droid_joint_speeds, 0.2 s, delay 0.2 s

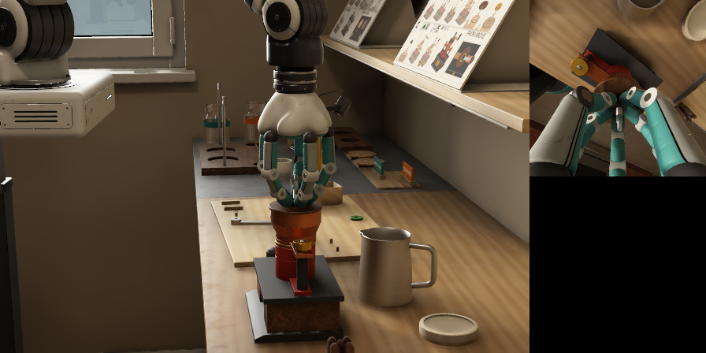R joints 39 37 93 0 50 63, 515 -364 186, 0 0 -100, -21 -98 0, 17, tips 0 -16 146, 16 -5 146, 9 14 146, -9 13 146, -14 -4 146. Torso joints 761. Base. Camera 472 -1559 488, 0 97 -22, 100 0 -1

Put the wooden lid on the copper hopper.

[0.00, -0.05, -0.01, 0.00, 0.05, 0.00, 0.88, 0.000, -0.008, 0.003, 0.010, -0.003, 0.003, 0.005, 0.008, 0.002, -0.005, 0.010, 0.003, -0.010, -0.002, 0.003, 0.000, 0.000, 0.000, 0.00]
